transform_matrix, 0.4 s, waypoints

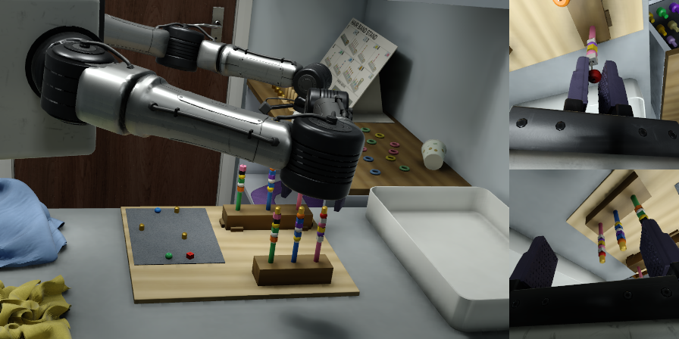R 492 -200 247, 1 0 -100, -70 71 -1, 94. L 632 109 200, -1 0 -100, 65 76 0, 15. Base. Camera -179 -1295 831, 41 82 -39, 91 -40 11
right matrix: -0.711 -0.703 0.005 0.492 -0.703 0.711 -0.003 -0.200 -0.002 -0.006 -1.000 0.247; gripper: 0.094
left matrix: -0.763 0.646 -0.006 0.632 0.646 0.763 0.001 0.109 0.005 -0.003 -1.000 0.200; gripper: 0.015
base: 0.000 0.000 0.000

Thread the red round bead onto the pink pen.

right matrix: -0.711 -0.703 0.005 0.491 -0.703 0.711 -0.002 -0.199 -0.002 -0.005 -1.000 0.247
left matrix: -0.763 0.646 0.000 0.640 0.646 0.763 0.002 0.101 0.001 0.002 -1.000 0.199; gripper: 0.009
